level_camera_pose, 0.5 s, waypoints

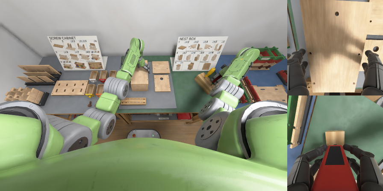R 588 653 433, 0 100 -1, -90 0 -45, 39, tips 19 -27 147, 18 28 147, -18 28 147, -18 -28 146. L -36 653 528, 2 100 4, 100 -2 2, 126, tips 19 84 142, 18 -83 142, -18 -83 141, -18 83 141. Base. Head 0 65. Camera 790, 0 91 42, 100 0 0
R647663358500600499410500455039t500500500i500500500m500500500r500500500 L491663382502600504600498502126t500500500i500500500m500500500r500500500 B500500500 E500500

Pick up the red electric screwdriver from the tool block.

R647663358500600499410500455020t500543475i500445464m500444463r500555464 Lt500505495i500494495m500494496r500506495
